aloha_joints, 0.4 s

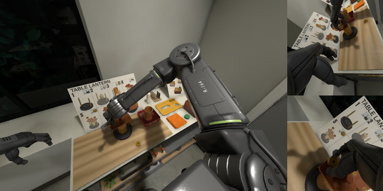R joints 114 26 -128 119 54 -48 89, 482 -36 135, -2 -2 -100, 93 38 -2, 18, tips 13 18 105, 13 60 106, 6 36 58, -9 35 50, -19 34 45. L joints 119 75 -121 121 108 -49 -20, 440 235 206, 0 -1 -100, -52 85 0, 60, tips 13 -3 105, 20 -76 105, 5 -76 105, -9 -34 55, -18 -33 50. Torso joints 771. Base. Camera 128 -41 591, 67 -37 -64, -49 -87 0
[2.083, 1.318, -2.106, 2.106, 1.877, -0.858, -0.357, 0.75, 0.013, -0.003, 0.105, 0.020, -0.076, 0.105, 0.005, -0.076, 0.105, -0.009, -0.034, 0.055, -0.018, -0.033, 0.050, 1.983, 0.452, -2.228, 2.069, 0.936, -0.834, 1.547, 0.22, 0.013, 0.018, 0.105, 0.013, 0.060, 0.106, 0.006, 0.036, 0.058, -0.009, 0.035, 0.050, -0.019, 0.034, 0.045, 0.771, 0.000, 0.000, 0.000]

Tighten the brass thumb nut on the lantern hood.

[2.083, 1.316, -2.105, 2.105, 1.877, -0.859, -0.356, 0.75, 0.013, -0.003, 0.105, 0.020, -0.076, 0.105, 0.005, -0.076, 0.105, -0.009, -0.034, 0.054, -0.018, -0.033, 0.050, 1.945, 0.569, -2.228, 1.912, 1.639, -0.416, 0.149, 0.22, 0.014, 0.018, 0.105, 0.013, 0.060, 0.105, 0.006, 0.037, 0.061, -0.008, 0.033, 0.054, -0.018, 0.033, 0.049, 0.771, 0.000, 0.000, 0.000]
